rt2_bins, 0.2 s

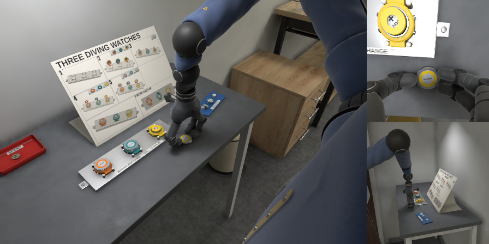R 537 -193 888, 0 1 -100, 0 -100 -1, 37, tips 0 -31 159, 15 28 161, -15 28 160. Base. Camera 109 281 1511, 51 -56 -65, -74 -68 0

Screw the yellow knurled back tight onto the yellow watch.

0 128 128 136 128 128 128 218 128 128 128 128 128 128 128 127 128 128 128 128
